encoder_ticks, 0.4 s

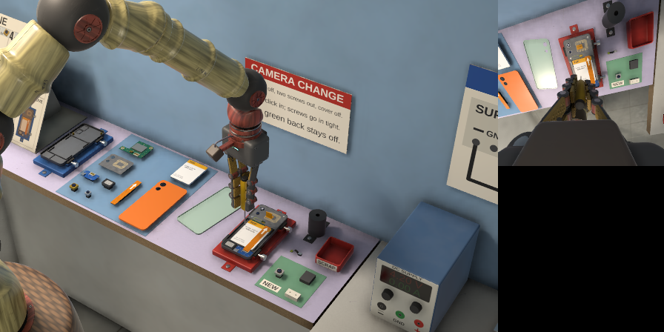R joints 16 18 25 91 0 46 -9, 591 -156 128, 0 0 -100, -13 -99 0, 15. Torso joints 248. Camera -438 -1000 1280, 61 49 -62, 63 -78 0
2226,2254,2335,3081,2051,2570,1950,15,248

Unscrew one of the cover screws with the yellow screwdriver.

2203,2295,2321,3030,2051,2593,2474,0,248
